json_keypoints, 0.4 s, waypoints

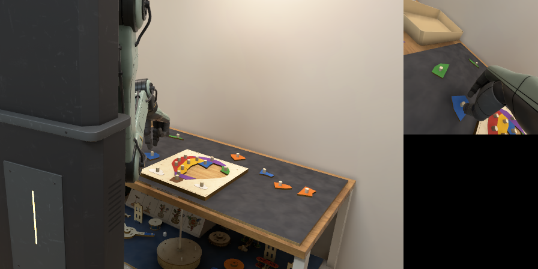R 574 157 65, 0 0 -100, 100 -5 0, 7, tips 19 37 148, 21 76 150, 8 52 89, -13 49 79. Base. Camera -655 -477 579, 89 32 -32, 36 -93 8
{"arm": {"points": [574.2, 157.3, 184.8, 560.7, 157.6, 64.8, 588.1, 156.2, 64.8], "thumb": [19.3, 37.4, 148.1], "index": [21.1, 75.6, 150.2], "middle": [8.2, 52.3, 89.3], "ring": [-13.2, 48.6, 79.5]}, "base": [0.0, 0.0, 0.000]}

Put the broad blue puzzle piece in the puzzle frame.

{"arm": {"points": [574.3, 157.4, 155.3, 560.9, 157.6, 35.3, 587.7, 156.2, 35.3], "thumb": [19.3, 37.8, 148.2], "index": [21.1, 75.4, 150.2], "middle": [7.8, 52.1, 88.8], "ring": [-13.2, 48.8, 78.9]}}
